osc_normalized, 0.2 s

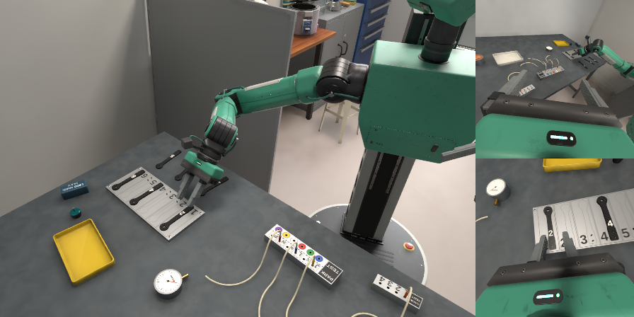R 521 -564 45, 64 -27 -72, -37 -93 1, 32. L 450 56 261, 41 -87 -29, -90 -44 5, 110. Base. Camera 1104 -200 721, -74 -27 -62, -34 94 0

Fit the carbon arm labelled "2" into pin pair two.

[0.017, 0.045, -0.030, 0.000, 0.000, 0.000, 0.41, 0.000, 0.000, 0.000, 0.000, 0.000, 0.000, -1.00, 0.000, 0.000, 0.000]
